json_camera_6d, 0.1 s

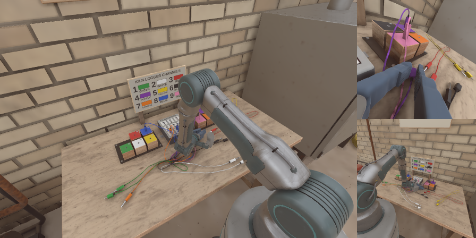R 153 79 1042, 51 -23 83, 86 21 -47, 13. Base. Camera 760, -3 -77 -64
{"arm": {"position": [0.153, 0.079, 1.042], "rotation": [0.064, -0.951, -0.304, 0.860, 0.206, -0.466], "gripper": 0.013}, "base": [0.000, 0.000, 0.000]}

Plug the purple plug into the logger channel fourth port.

{"arm": {"position": [0.150, 0.057, 1.021], "rotation": [0.067, -0.949, -0.308, 0.856, 0.213, -0.471], "gripper": 0.007}, "base": [0.000, 0.000, 0.000]}
